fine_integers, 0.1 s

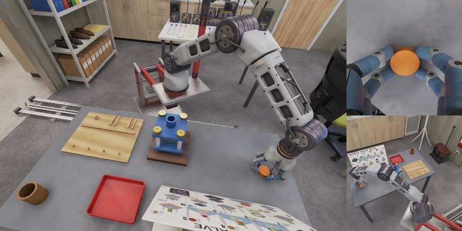R 989 77 815, 0 0 -100, -90 -43 0, 31, tips 18 -22 147, 18 25 147, -18 24 147, -18 -25 146. Base. Camera 1062 -397 1422, -60 31 -73, 43 90 4
98889,7717,81483,26523,-16807,-41,3106,1829,-2245,14679,1842,2461,14654,-1842,2378,14661,-1842,-2463,14617,0,0,0

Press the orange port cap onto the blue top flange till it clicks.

98916,7725,81455,26531,-16810,-43,2461,1829,-2245,14579,1842,1960,14655,-1842,2478,14661,-1842,-2063,14617,2,-2,3
